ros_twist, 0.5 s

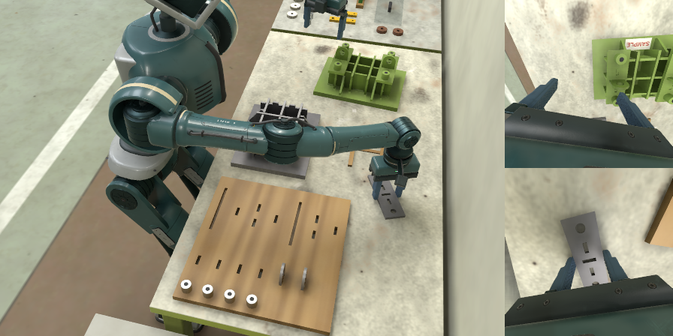R 622 -73 867, 0 -1 -100, -93 -38 0, 52. L 360 440 1019, -1 1 -100, 93 -36 -1, 110. Base. Camera 500 -1037 1875, -17 68 -71, 97 25 0

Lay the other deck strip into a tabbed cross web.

right_twist: {linear: {x: -0.016, y: 0.012, z: 0.157}, angular: {x: 0.00, y: 0.00, z: 0.07}}
right_gripper: {position: 0.042}
left_twist: {linear: {x: 0.000, y: 0.000, z: 0.000}, angular: {x: 0.00, y: 0.00, z: 0.00}}
left_gripper: {position: 0.110}
cmd_vel: {linear: {x: 0.000, y: 0.000}, angular: {z: 0.000}}
